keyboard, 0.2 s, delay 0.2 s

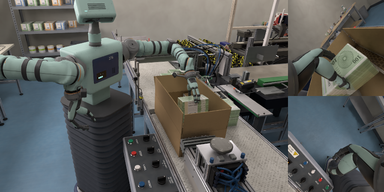R -199 446 646, 61 76 21, -72 65 -24, 24, tips 12 21 104, 18 58 105, 3 58 105. L 263 534 1006, 9 98 -20, -20 21 96, 77, tips 12 8 104, 18 -82 105, 4 -82 106. Base. Camera 780, 0 46 89, 100 0 0

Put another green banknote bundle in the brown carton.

R> x1 L> d1 f10 s1 x15 thumb 2 0 0 middle 0 1 -1
